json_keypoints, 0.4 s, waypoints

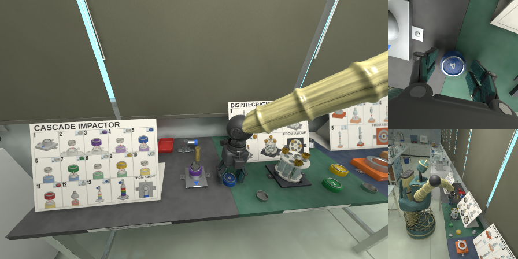R 523 -85 31, 0 0 -100, 23 -97 0, 74. Base. Camera 140 12 471, 85 12 -51, 14 -99 0
{"arm": {"points": [522.5, -84.7, 151.0, 511.9, -38.9, 31.0, 533.2, -130.3, 31.0]}, "base": [0.0, 0.0, 0.000]}

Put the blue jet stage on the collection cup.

{"arm": {"points": [521.9, -85.3, 141.3, 511.5, -39.6, 21.3, 532.9, -131.0, 21.4]}}
